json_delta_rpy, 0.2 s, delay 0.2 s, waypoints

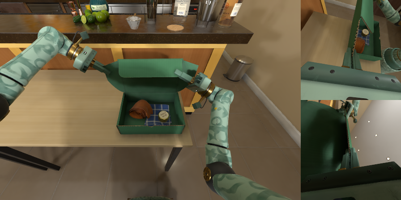R 579 -112 249, 38 87 33, -66 1 75, 2. L 624 196 225, 0 -77 -64, -100 1 0, 2. Base. Head 0 49. Camera 177 0 533, 66 0 -75, 0 -100 0

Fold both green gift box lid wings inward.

{"right": {"position": {"x": -8.9, "y": 2.7, "z": 15.2}, "rotation": {"roll": 0.7, "pitch": 17.1, "yaw": -0.7}, "grip": 0.00}, "left": {"position": {"x": -0.7, "y": 1.5, "z": 0.1}, "rotation": {"roll": 0.3, "pitch": 0.2, "yaw": -0.2}, "grip": 0.00}, "base": {"forward": -0.1, "left": 0.0, "turn_left": 0.0}, "head": {"pan": 0.1, "tilt": 0.0}}
